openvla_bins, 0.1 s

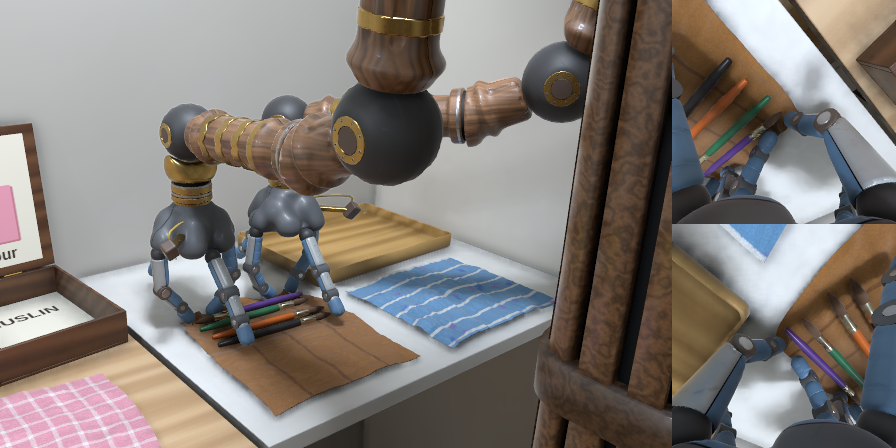R -87 105 1221, -4 94 33, -78 18 -60, 20, tips 0 -12 178, 143 0 161, 0 28 179, -143 0 161. L -218 135 1120, -3 94 33, -78 19 -60, 21, tips 0 14 179, 146 0 157, 0 -27 179, -146 0 157. Camera 516, 3 -95 -32

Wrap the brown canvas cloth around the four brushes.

128 128 128 128 128 128 20 128 129 128 128 128 128 128 128 128 128 128 128 128 128 128 128 128 128 22 128 127 128 128 128 128 128 128 128 128 128 128
